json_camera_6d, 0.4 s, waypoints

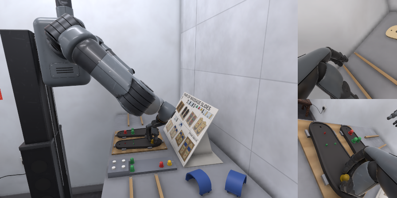R 22 232 931, 3 97 24, -62 -16 77, 19, tips 17 29 123, 25 65 124, 6 65 124, -13 40 61. L -144 23 1260, 3 97 23, -13 24 -96, 96, tips 17 12 122, 29 -106 124, 6 -107 125, -13 -40 67. Base. Camera 479, -3 -97 -23
{"right": {"position": [0.022, 0.232, 0.931], "rotation": [-0.786, 0.172, -0.594, -0.618, -0.164, 0.769], "gripper": 0.019, "thumb": [0.017, 0.029, 0.123], "index": [0.025, 0.065, 0.124], "middle": [0.006, 0.065, 0.124], "ring": [-0.013, 0.040, 0.061]}, "left": {"position": [-0.144, 0.023, 1.260], "rotation": [0.991, -0.001, -0.134, -0.130, 0.237, -0.963], "gripper": 0.096, "thumb": [0.017, 0.012, 0.122], "index": [0.029, -0.106, 0.124], "middle": [0.006, -0.107, 0.125], "ring": [-0.013, -0.040, 0.067]}, "base": [0.000, 0.000, 0.000]}

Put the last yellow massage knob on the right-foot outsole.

{"right": {"position": [0.022, 0.215, 0.926], "rotation": [-0.791, 0.170, -0.587, -0.610, -0.166, 0.774], "gripper": 0.020, "thumb": [0.017, 0.028, 0.123], "index": [0.025, 0.065, 0.124], "middle": [0.006, 0.065, 0.124], "ring": [-0.013, 0.040, 0.066]}, "left": {"position": [-0.144, 0.023, 1.260], "rotation": [0.991, -0.001, -0.134, -0.130, 0.237, -0.963], "gripper": 0.096, "thumb": [0.017, 0.012, 0.122], "index": [0.029, -0.106, 0.124], "middle": [0.006, -0.107, 0.125], "ring": [-0.013, -0.040, 0.066]}, "base": [0.000, 0.000, 0.000]}
